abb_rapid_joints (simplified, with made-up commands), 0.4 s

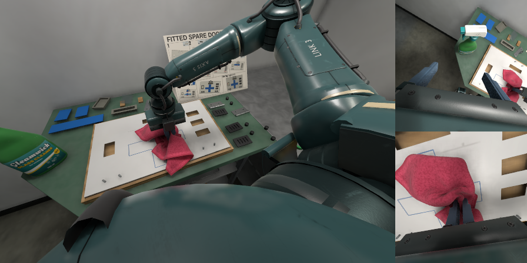R joints 110 32 -118 113 -80 69 -96, 403 -111 41, 1 0 -100, -17 -99 0, 8. L joints 140 68 -99 120 -80 99 -122, 396 302 309, 46 7 -88, 14 -99 -1, 105. Torso joints 305. Base. Head -31 49. Camera 95 -40 417, 56 -34 -76, -52 -86 0
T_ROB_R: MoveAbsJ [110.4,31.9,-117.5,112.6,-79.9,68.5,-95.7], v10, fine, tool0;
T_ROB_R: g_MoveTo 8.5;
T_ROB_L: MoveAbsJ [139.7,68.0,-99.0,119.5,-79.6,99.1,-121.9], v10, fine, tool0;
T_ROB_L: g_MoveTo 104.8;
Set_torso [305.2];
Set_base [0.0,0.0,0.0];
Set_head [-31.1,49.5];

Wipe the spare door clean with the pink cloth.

T_ROB_R: MoveAbsJ [113.3,47.9,-122.6,116.7,-82.3,70.5,-107.2], v300, fine, tool0;
T_ROB_R: g_MoveTo 4.2;
T_ROB_L: MoveAbsJ [139.6,67.8,-99.0,119.4,-79.7,99.1,-122.0], v10, fine, tool0;
Set_base [-0.1,-0.1,0.0];
